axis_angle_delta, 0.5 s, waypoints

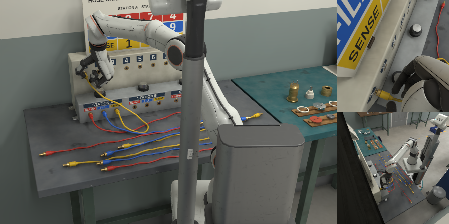R 592 519 166, 15 68 -72, 23 -73 -64, 8, tips 24 46 155, 25 87 156, 9 63 102, -14 57 93, -31 57 83. Base. Camera -1028 272 926, 87 -5 -49, -5 -100 2

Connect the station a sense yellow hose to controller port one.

position: 0.0 0.0 0.0; rotation: -0.74 0.67 0.08 0.3; gripper: 0.1; thumb: 0.0 0.5 0.0; index: 0.0 -0.4 0.0; middle: 0.0 -0.1 0.3; ring: 0.0 0.0 0.0; little: 0.1 -0.1 0.2
base: 0.0 0.0 0.0
